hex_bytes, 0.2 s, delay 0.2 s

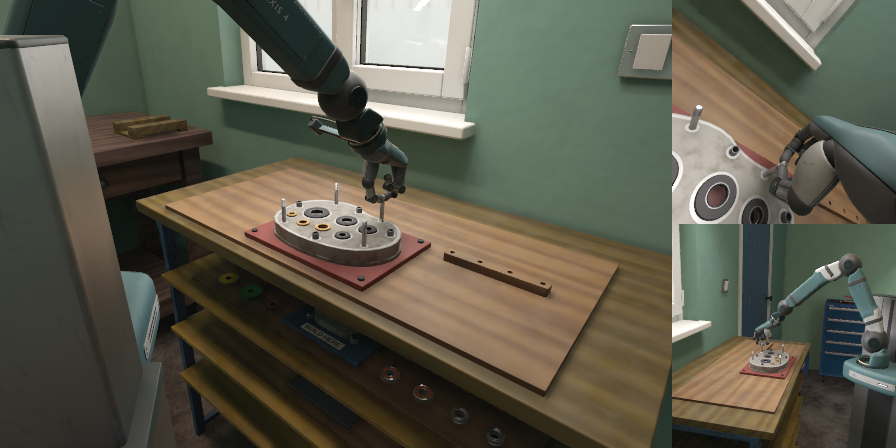R 92 297 752, 0 100 0, 80 0 60, 0, tips 18 35 106, 19 54 108, 7 45 65. Base. Camera 385, 0 41 91, 100 -1 0

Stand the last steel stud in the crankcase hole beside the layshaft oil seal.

800800800800800800FFF8007D180D7F8839816800800800800800800
